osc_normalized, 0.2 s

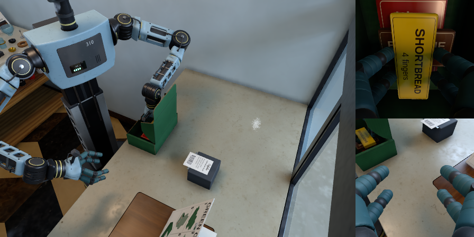R 489 -196 193, 23 84 -50, 97 -26 0, 64, tips 19 -40 131, 19 40 131, -19 40 131, -19 -40 131. L 358 161 53, 0 0 -100, -93 -36 0, 45, tips 19 29 131, 19 -32 131, -19 -32 131, -19 29 131. Base. Camera 1074 -334 1024, -50 46 -73, 67 74 0

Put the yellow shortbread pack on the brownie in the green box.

[0.000, 0.000, 0.000, 0.000, 0.000, 0.000, -0.14, 0.000, 0.000, 0.000, 0.000, 0.000, 0.000, 0.000, 0.000, 0.000, 0.000, 0.000, 0.000, 0.028, -0.060, -0.005, 0.000, 0.000, 0.000, 0.46, 0.000, 0.000, 0.000, 0.000, 0.000, 0.000, 0.000, 0.000, 0.000, 0.000, 0.000, 0.000, 0.000, 0.000, 0.000]
